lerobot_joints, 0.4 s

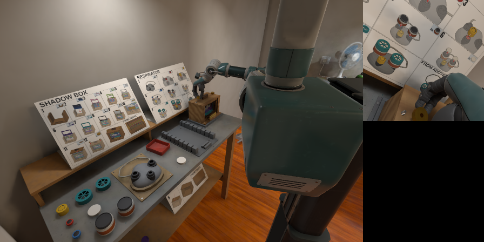R joints 109 118 -104 102 -116 62 -153, 319 -641 1031, -2 -3 -100, 78 -63 0, 18, tips 14 30 124, 24 63 125, 6 63 125, -10 43 56, -22 42 51. Torso joints 754. Base. Camera 168 385 1447, 22 -84 -50, -97 -23 -4
{"j1.pos": 108.9, "j2.pos": 117.7, "j3.pos": -103.6, "j4.pos": 102.1, "j5.pos": -115.8, "j6.pos": 61.9, "j7.pos": -152.6, "grip.pos": 19, "thumb_x.pos": 14.5, "thumb_y.pos": 30.3, "thumb_z.pos": 123.8, "index_x.pos": 23.9, "index_y.pos": 63.5, "index_z.pos": 125.1, "middle_x.pos": 5.7, "middle_y.pos": 63.4, "middle_z.pos": 125.1, "ring_x.pos": -10.0, "ring_y.pos": 43.2, "ring_z.pos": 55.8, "little_x.pos": -21.7, "little_y.pos": 41.5, "little_z.pos": 51.2, "t1.pos": 753.6, "forward.pos": 0.0, "left.pos": 0.0, "turn_left.pos": 0.0}

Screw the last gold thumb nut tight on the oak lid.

{"j1.pos": 108.8, "j2.pos": 117.0, "j3.pos": -105.0, "j4.pos": 102.7, "j5.pos": -117.3, "j6.pos": 60.4, "j7.pos": -150.5, "grip.pos": 3, "thumb_x.pos": 15.6, "thumb_y.pos": 42.2, "thumb_z.pos": 120.7, "index_x.pos": 22.7, "index_y.pos": 56.6, "index_z.pos": 123.1, "middle_x.pos": 5.7, "middle_y.pos": 58.8, "middle_z.pos": 123.6, "ring_x.pos": -10.1, "ring_y.pos": 43.5, "ring_z.pos": 55.5, "little_x.pos": -21.1, "little_y.pos": 40.7, "little_z.pos": 52.0, "t1.pos": 753.6, "forward.pos": -0.1, "left.pos": -0.1, "turn_left.pos": 0.0}
